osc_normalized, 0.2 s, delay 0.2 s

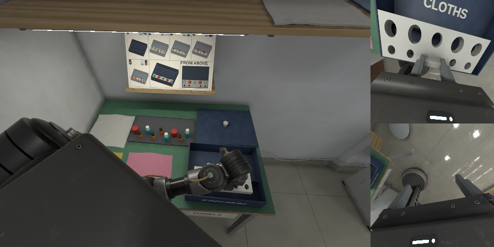R 438 -487 409, 0 0 -100, 0 -100 0, 110. L 415 89 133, 9 6 -99, 55 -84 -1, 36. Base. Head 38 50. Camera 111 47 830, 51 39 -77, 61 -79 0

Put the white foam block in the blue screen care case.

[0.000, 0.000, 0.000, 0.000, 0.000, 0.000, -1.00, -0.007, -0.021, -0.001, 0.005, 0.001, 0.001, 0.43, 0.000, 0.000, 0.000, 0.000, 0.000]
